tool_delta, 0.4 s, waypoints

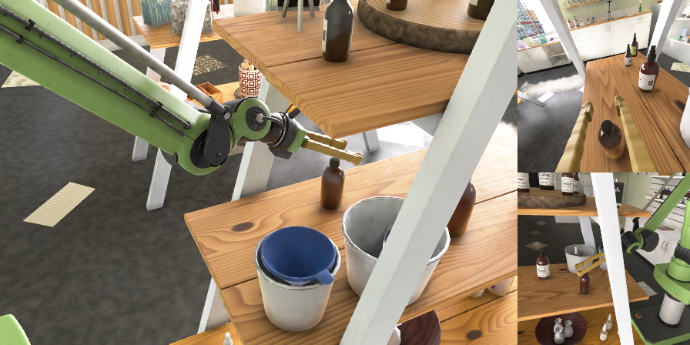R 175 528 838, 81 48 35, 40 -1 -92, 43. Camera 656, -1 57 82, 100 1 0

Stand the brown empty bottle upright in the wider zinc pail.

R483497469499495501500
